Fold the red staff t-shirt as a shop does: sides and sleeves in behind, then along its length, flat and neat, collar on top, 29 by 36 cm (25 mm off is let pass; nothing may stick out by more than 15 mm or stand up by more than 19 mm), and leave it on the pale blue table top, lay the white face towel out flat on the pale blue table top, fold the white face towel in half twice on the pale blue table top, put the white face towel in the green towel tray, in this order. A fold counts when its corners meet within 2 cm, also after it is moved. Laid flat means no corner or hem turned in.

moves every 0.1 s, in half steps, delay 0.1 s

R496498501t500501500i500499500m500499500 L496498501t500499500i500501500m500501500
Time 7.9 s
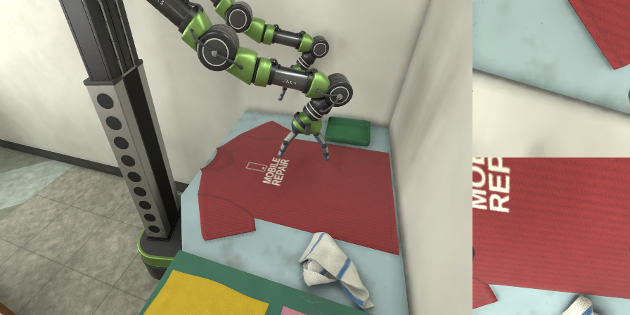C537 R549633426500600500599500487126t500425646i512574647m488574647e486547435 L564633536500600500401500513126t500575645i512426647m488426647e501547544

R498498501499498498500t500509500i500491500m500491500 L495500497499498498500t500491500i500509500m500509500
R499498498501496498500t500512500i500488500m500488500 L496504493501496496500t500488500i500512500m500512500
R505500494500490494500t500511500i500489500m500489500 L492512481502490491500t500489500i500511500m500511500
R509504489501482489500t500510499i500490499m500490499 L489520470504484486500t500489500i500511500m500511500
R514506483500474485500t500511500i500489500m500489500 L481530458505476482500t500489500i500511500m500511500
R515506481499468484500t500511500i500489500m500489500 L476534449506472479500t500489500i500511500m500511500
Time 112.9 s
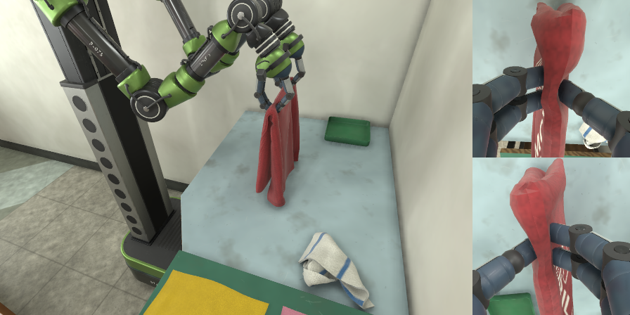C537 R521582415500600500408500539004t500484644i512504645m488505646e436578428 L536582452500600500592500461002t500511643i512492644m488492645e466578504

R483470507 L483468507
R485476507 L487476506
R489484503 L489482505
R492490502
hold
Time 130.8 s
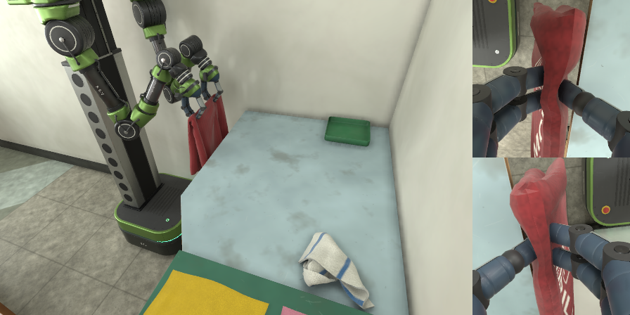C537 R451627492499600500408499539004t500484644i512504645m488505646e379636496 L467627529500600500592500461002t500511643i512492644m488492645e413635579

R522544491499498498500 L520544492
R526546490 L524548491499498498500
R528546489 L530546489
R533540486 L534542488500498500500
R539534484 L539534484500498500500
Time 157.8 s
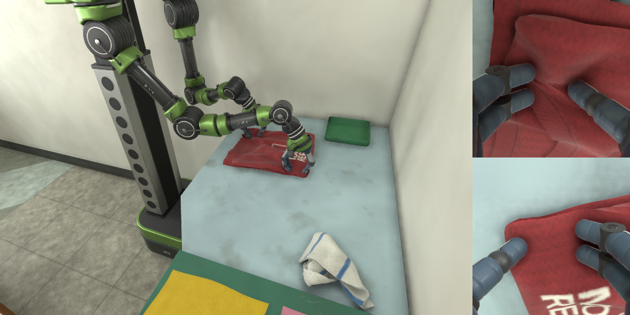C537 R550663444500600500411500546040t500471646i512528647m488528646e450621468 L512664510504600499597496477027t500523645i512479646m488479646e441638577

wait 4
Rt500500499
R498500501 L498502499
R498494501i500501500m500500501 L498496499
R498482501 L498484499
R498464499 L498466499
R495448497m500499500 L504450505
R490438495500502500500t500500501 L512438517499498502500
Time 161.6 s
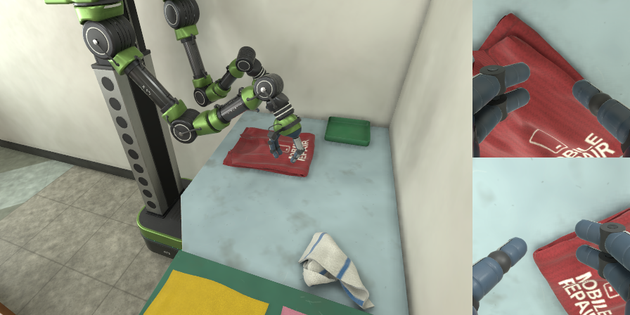C537 R534634425500600500425500567040t500471646i512528647m488528646e449620461 L523638525500600500595500532035t500527646i512474646m488475646e455635565

R473498458500518500500 L487516491500456500500
R471498459500518500500 L489514493500464500500
R474498462500518500500 L493510498
R479498473 L496504499500490500500
hold
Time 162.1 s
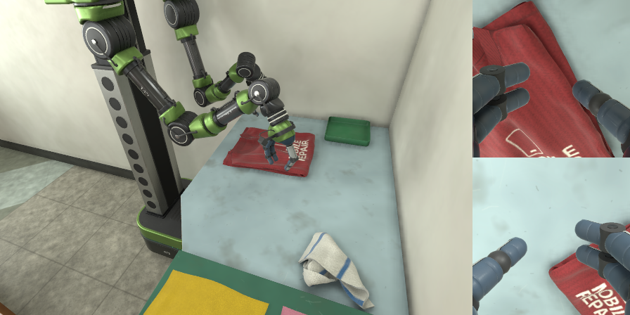C537 R529634417500600500435500576040t500471646i512528647m488528646e447621458 L520641523500600500582500557035t500527646i512474647m488475646e456635563

hold
hold
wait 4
R499496502
R499496502500502500500
hold
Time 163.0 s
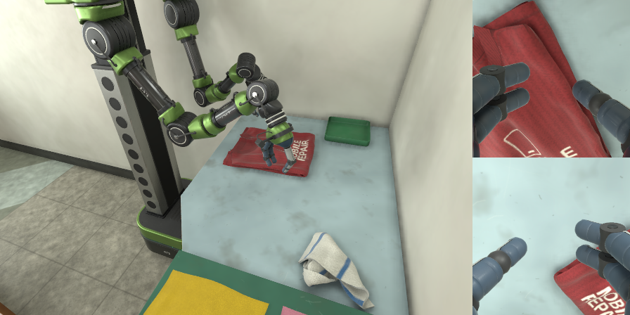C537 R527634415500600500437500578040t500471646i512528647m488528646e447621457 L520641523500600500581500558035t500527646i512474647m488475646e456635563

hold
hold
R499498496 L510500497499504498500
R497498490500502500500 L524504489499510498500
R496498478500504500500 L551508476500522500500
R495496468500508500500 L573512463500532500500
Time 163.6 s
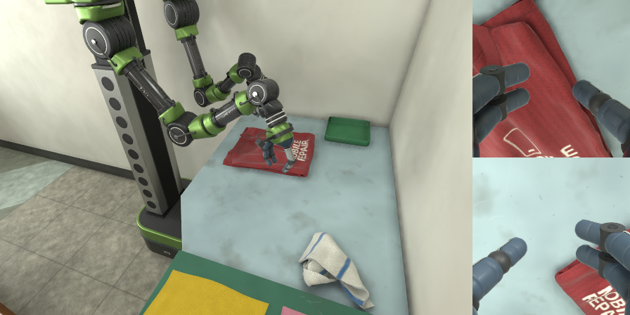C537 R527634414500600500438500578040t500471646i512528647m488528646e447621457 L522642522500600500582500557035t500527646i512474647m488475646e456635562

R492496461500510500500 L589514456500540500500
R492496459500510500500 L596514452499542498500
R492496459498510501500 L598514452499544498500
R491496457498510501500 L599514453498544499500
R491494457498510501500 L599516453498544499500
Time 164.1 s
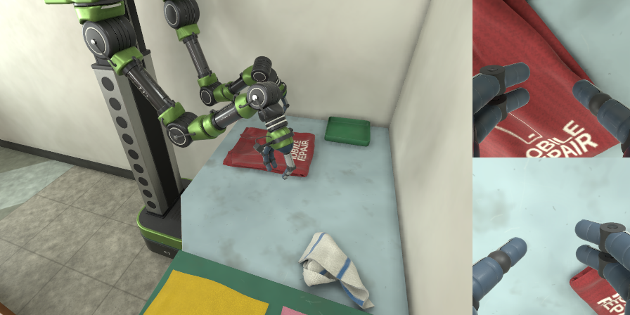C537 R526633406500600500443500582040t500471646i512528647m488528646e448619453 L540645513500600501594500533035t500527646i512474647m488475646e466631556

R491494457500510500500 L599516453498544499500
R491496457500510500500 L598518452499544498500
R492496454500510500500 L595520455499542498500
R491496444499510498500 L585534458499538498500
R493494435499508498500 L573546465498532499500
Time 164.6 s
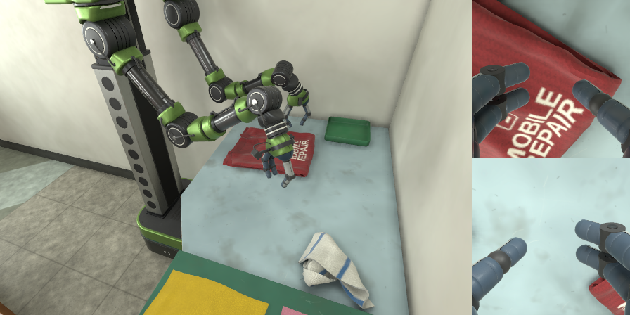C537 R525633397500600500449500586040t500471646i512528647m488528646e449617449 L560649503499600501600501502035t500527646i512474647m488475646e478624550

R492496440 L547550477498522499500
R494496452 L524544489
R496498472 L506530498
L499518502
R498498499498500501500 L497512503
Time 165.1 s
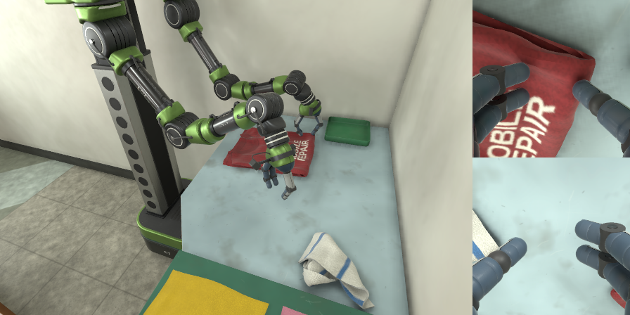C537 R524633386500600500452500588040t500471646i512528647m488528646e450614444 L570658498500600500599500487035t500527646i512474647m488475646e483620549

L499512502
L499514502
L499514502
L499514502
L499514502
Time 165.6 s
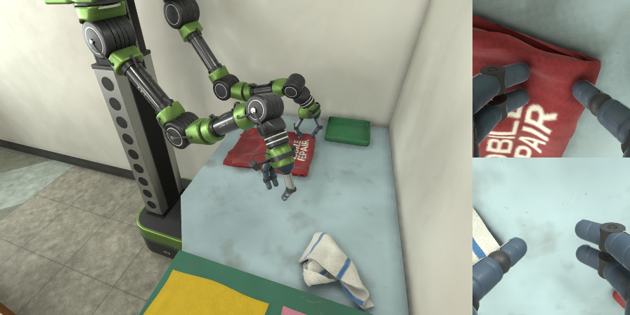C537 R524633385500600500452500588040t500471646i512528647m488528646e450614443 L570661498500600500599500487035t500527646i512474647m488475646e483621549

L498512501
L498510501
hold
hold
L499502502
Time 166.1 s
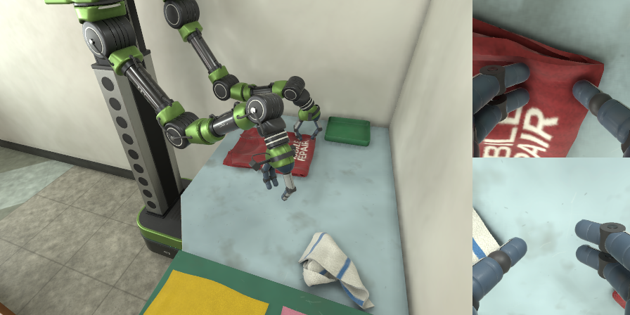C537 R523633385500600500452500588040t500471646i512528647m488528646e450614443 L570663498500600500599500487035t500527646i512474646m488475646e482621549

Lm500499501
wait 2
L499492502
L499480502m500499500
L499458502t500501499
L495438506t500501500
L488418514
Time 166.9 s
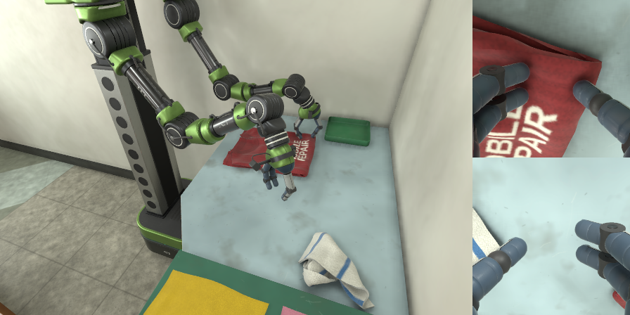C537 R524633385500600500452500588040t500471646i512528647m488528646e450614443 L570659498500600500599500487036t500527645i512474647m488474647e483621549

L478408525
L471406536t500499500m500501500
L468408541
L467416541
L469426536
